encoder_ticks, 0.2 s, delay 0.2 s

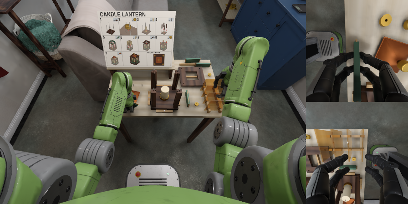R joints 20 -9 87 36 116 152 -84, 494 -347 985, 0 0 -100, -100 -1 0, 40, tips 19 -28 147, 18 28 147, -18 28 147, -18 -28 147. L joints -9 -24 79 41 139 119 -31, 473 135 836, 0 1 -100, 100 0 0, 7, tips 19 10 146, 18 -13 146, -18 -6 145, -18 5 144. Torso joints 724. Base. Camera 100 -1 1554, 50 0 -87, 0 -100 0
2273,1948,3036,2463,3368,3783,1088,40,19,-28,147,18,28,147,-18,28,147,-18,-28,147,1943,1773,2951,2517,3632,3401,1695,7,19,10,146,18,-13,146,-18,-6,145,-18,5,144,724,0,0,2048

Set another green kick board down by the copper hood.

2273,1948,3035,2463,3368,3783,1088,40,19,-28,147,18,28,147,-18,28,147,-18,-28,147,1946,1777,2943,2517,3641,3394,1696,0,19,0,142,16,4,139,-18,6,139,-18,-5,139,724,0,0,2048
